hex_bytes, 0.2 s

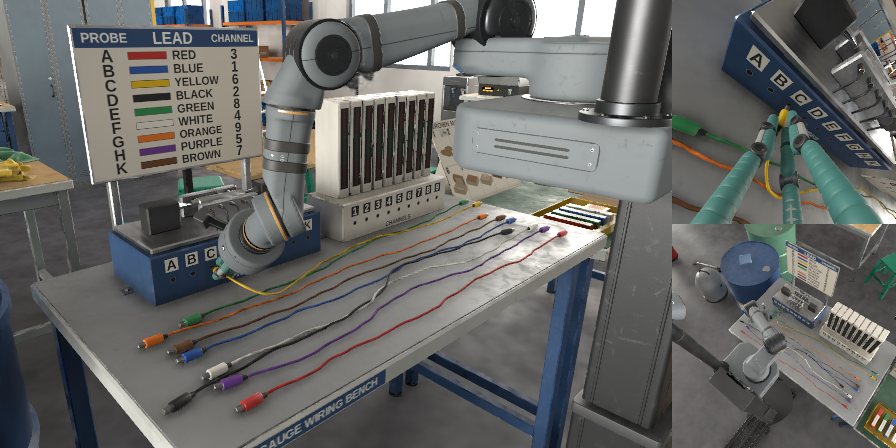R -217 422 936, -45 60 66, -33 -80 49, 18. Base. Camera 480, 0 33 94, 100 0 0

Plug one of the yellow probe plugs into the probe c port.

80A82982E800800800FFF800800800
